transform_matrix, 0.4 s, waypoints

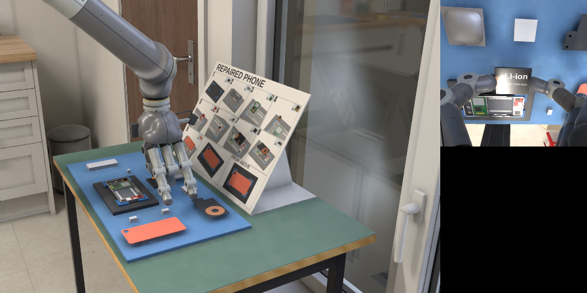R 715 -31 49, 1 -2 -100, 8 -100 2, 45, tips 0 -36 158, 30 113 165, 0 32 160, -30 114 166. Base. Camera 408 -1069 553, 38 85 -36, 91 -40 0
matrix: 0.997 0.080 0.011 0.715 0.080 -0.997 -0.020 -0.031 0.009 0.021 -1.000 0.049; gripper: 0.045; thumb: 0.000 -0.036 0.158; index: 0.030 0.113 0.165; middle: 0.000 0.032 0.160; ring: -0.030 0.114 0.166
base: 0.000 0.000 0.000

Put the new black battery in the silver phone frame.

matrix: 0.997 0.080 0.004 0.649 0.080 -0.997 -0.022 -0.018 0.002 0.022 -1.000 0.042; gripper: 0.041; thumb: 0.000 -0.035 0.158; index: 0.030 0.114 0.165; middle: 0.000 0.030 0.159; ring: -0.030 0.118 0.163
